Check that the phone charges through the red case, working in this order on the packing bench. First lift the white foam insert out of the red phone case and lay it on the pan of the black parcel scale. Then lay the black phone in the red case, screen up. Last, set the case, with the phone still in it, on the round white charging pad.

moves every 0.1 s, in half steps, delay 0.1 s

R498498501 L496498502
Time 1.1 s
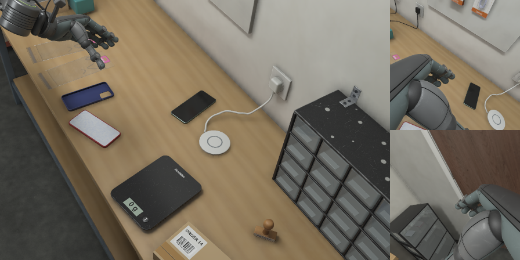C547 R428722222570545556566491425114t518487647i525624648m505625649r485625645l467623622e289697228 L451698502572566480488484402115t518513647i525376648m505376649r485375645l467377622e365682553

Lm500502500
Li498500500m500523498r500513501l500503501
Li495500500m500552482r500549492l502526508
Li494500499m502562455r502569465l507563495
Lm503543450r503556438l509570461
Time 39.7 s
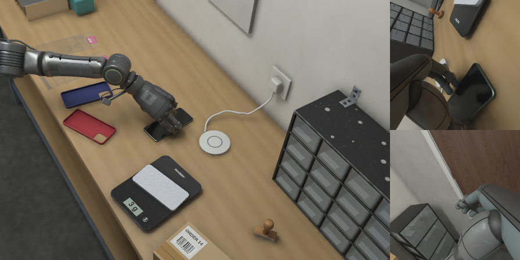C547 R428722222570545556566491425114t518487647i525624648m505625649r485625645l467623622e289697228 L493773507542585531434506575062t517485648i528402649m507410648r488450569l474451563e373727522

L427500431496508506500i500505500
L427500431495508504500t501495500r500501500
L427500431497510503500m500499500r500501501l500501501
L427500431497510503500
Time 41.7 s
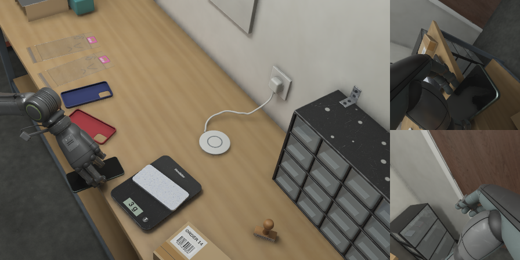C547 R428723222570545556566491425114t518487647i525624648m505625649r485625645l467623622e289697228 L442773456539590517451504587062t518485648i528402649m507409648r488451572l475452565e338750502

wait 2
L502500504t502496500i500503500
Lt500499500i500501500
L503500503t500501500i500499500
L502500504m500499500
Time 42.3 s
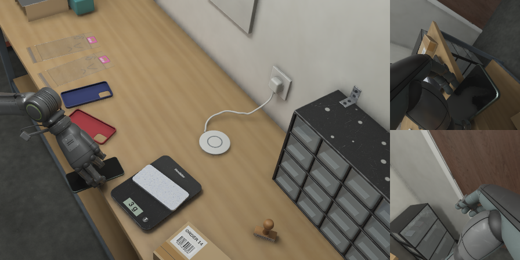C547 R428723222570545556566491425114t518487647i525624648m505625649r485625645l467623622e289697228 L442773456539591517451504587062t518485648i528402649m507409648r488451572l475452565e338749502

Lt500501500i500499500m500498500
Lt500501500i500499500m500498500
Lt500504500i500497500m500496500
Lt501508500i500493500m500491500r500500502l500500502
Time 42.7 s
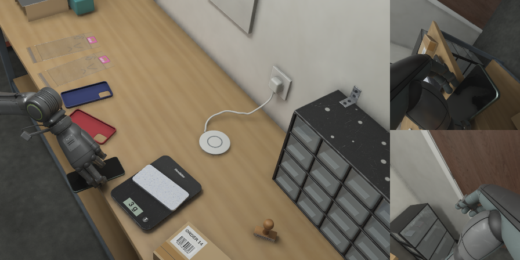C547 R428723222570545556566491425114t518487647i525624648m505625649r485625645l467623622e289697228 L442773456539591517451505587066t517486648i528400649m507406648r488451572l475452565e338749502

Lt501508500m500489500r500502504l500502503
Lt500504500r500502504l501502503
Lt500501500i501500500r500501503l501501503
Lm500499501r500500502
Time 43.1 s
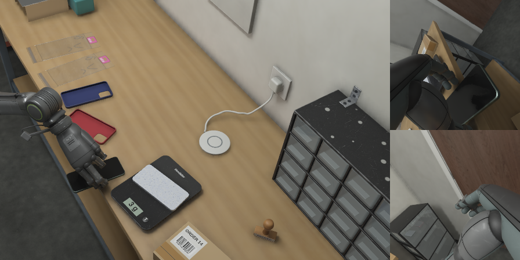C547 R428723222570545556566491425114t518487647i525624648m505625649r485625645l467623622e289697228 L442773456539591517451505587082t518494648i528394649m508395648r488453576l475454569e338749502

L496498500497500508500i500501500r500500502
L493498499493502518500r500500502l500499501
L490496496486502530500
L488498497485504537500l500500501
L487500495484504539500
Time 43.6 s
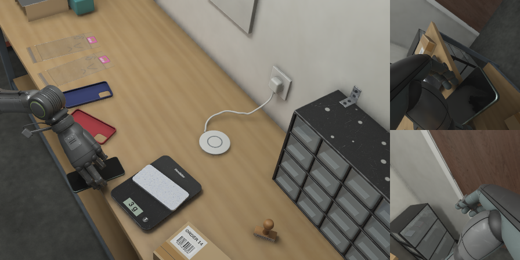C547 R427723222570545556566491425114t518487647i525624648m505625649r485625645l467623622e289697228 L441773455531594514451504587082t518494648i528395649m508395649r488452578l475453570e342748504

L487500495484504539500
L490500496486502534500
L490502498489502526500
L493504499491502519500
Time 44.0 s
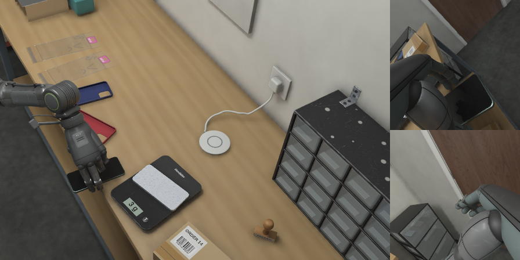C547 R428723222570545556566491425114t518487647i525624648m505625649r485625645l467623622e289697228 L438774454510599505453501588082t518494648i528395649m508395649r488452579l474454571e351745508

L494506500495500513500
L496504500497500508500
hold
L498500501
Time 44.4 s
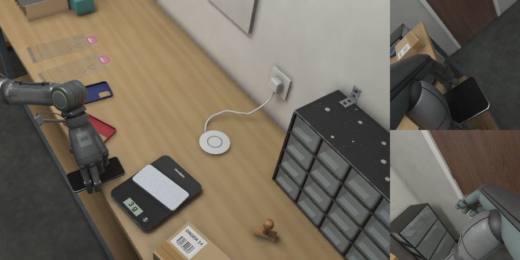C547 R428723222570545556566491425114t518487647i525624648m505625649r485625645l467623622e289697228 L437775453500600501453500588082t518494648i528395649m508395649r488452579l474454571e354744508

hold
Lt500498500i500502500m500502500
Lt500495500i500505500m500505500
Li500505500
Lt500495500i500505500m500505500
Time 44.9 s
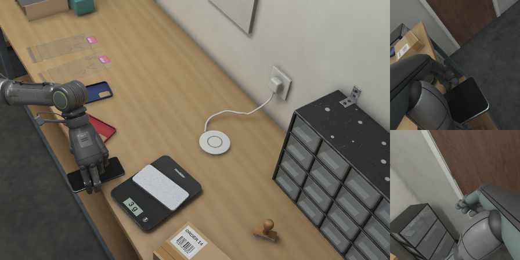C547 R428723222570545556566491425114t518487647i525624648m505625649r485625645l467623622e289697228 L437775453500600501453500588078t518492648i528397649m508397649r488452579l474454571e354744508

Lt500496500i500505500m500505500
Lt500501500i500505500m500505500
Lt500490500m500504499r500500499l500500499
Lt501477498i499508500m500508498r500500496l501500497
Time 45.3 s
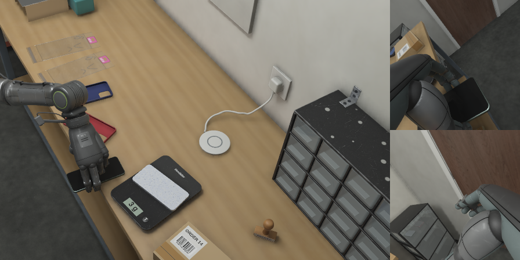C547 R428723222570545556566491425114t518487647i525624648m505625649r485625645l467623622e289697228 L437775453500600501453500588071t518490648i528402649m508402650r488452579l474454571e354744508

Lt502467495i499512499m500512497
Li499514498m500514497r500500496l501499497
Lt502469495i499517498m499516497r500500496l501499497
Ll501499497
